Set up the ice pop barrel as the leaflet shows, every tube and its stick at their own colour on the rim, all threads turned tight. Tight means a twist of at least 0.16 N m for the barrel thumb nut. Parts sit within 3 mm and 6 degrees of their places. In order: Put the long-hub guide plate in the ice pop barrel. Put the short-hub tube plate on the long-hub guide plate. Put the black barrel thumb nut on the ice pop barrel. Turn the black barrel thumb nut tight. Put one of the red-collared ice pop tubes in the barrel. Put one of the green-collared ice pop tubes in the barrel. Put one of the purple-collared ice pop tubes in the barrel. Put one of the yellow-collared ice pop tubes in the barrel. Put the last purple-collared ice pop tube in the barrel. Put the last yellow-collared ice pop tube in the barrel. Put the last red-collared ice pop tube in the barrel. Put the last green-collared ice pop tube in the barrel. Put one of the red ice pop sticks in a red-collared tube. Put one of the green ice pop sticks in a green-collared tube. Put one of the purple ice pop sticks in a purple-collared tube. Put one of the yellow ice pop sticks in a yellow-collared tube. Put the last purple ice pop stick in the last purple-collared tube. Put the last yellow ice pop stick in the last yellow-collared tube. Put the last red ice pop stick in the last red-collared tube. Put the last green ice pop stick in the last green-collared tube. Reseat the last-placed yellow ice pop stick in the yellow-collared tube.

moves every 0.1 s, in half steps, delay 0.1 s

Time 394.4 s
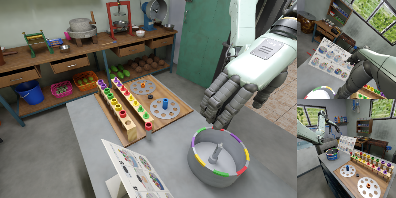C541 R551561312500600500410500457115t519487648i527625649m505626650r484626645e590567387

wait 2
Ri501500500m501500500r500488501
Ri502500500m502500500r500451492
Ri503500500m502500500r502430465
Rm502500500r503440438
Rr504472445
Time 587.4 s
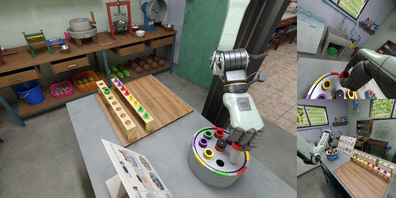C541 R574606321508599487497487401016t520532648i520579650m508554576r486552567e593589432

R512508479519500513500
R514506477521500512500
R509502485513500507500
hold
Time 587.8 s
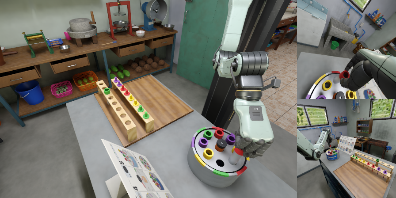C541 R576608317500600501498501400016t520532648i520579650m508554576r486552567e594586424

R500498502
hold
hold
hold
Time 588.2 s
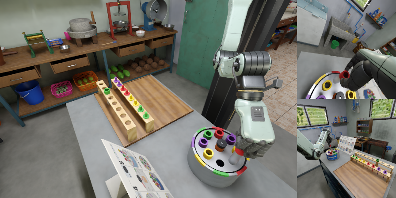C541 R576608318499600501497501400016t520532648i520579650m508554576r486552567e594585422

hold
hold
hold
hold
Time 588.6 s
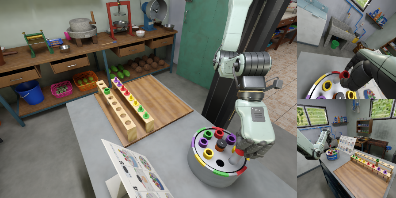C541 R576608317499600501498501400016t520532648i520579650m508554576r486552567e594585423

R500518500502500502500
R500536500
R500548500
R500548500
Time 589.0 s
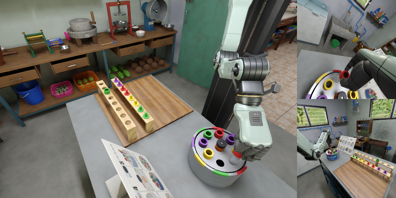C541 R576613317499600502498502400016t520532648i520579650m508554576r486552567e595586423

R500540502
R500530502
R500522500
R500514500
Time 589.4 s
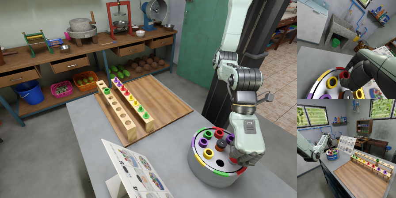C541 R576621318499600502498502400016t520532648i520579650m508554576r486552567e595587426

hold
hold
hold
R498498500
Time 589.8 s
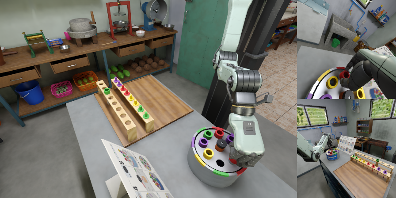C541 R576622317499600502498502400016t520532648i520579650m508554576r486552567e595587426

R500492500
R500492500
R500494500
hold
